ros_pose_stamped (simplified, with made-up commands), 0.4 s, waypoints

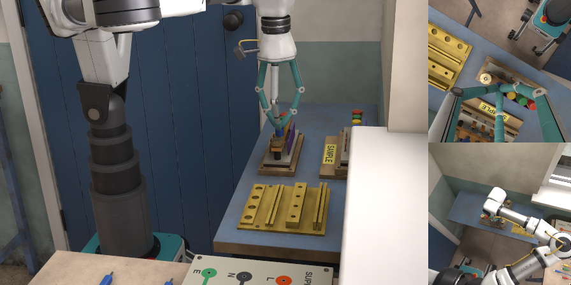R 492 -161 100, 1 0 -100, 0 100 0, 1, tips 0 -8 200, 6 3 199, -5 3 199. Base. Camera 668 -1287 569, -25 88 -41, 97 25 -7
pose: {position: {x: 0.4921, y: -0.1611, z: 0.0998}, orientation: {x: -0.002, y: 1.000, z: -0.001, w: 0.005}}
gripper: {position: 0.0008}
thumb: {thumb_x: 0.0000, thumb_y: -0.0079, thumb_z: 0.2000}
index: {index_x: 0.0057, index_y: 0.0031, index_z: 0.1991}
middle: {middle_x: -0.0053, middle_y: 0.0028, middle_z: 0.1992}
base: {forward: 0.0000, left: 0.0000, turn_left: 0.000}

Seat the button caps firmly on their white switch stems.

pose: {position: {x: 0.4916, y: -0.1615, z: 0.0968}, orientation: {x: -0.001, y: 1.000, z: -0.001, w: 0.001}}
gripper: {position: 0.0000}
thumb: {thumb_x: 0.0000, thumb_y: 0.0009, thumb_z: 0.1979}
index: {index_x: 0.0047, index_y: 0.0039, index_z: 0.2019}
middle: {middle_x: -0.0063, middle_y: 0.0045, middle_z: 0.2018}
base: {forward: -0.0001, left: 0.0000, turn_left: 0.000}
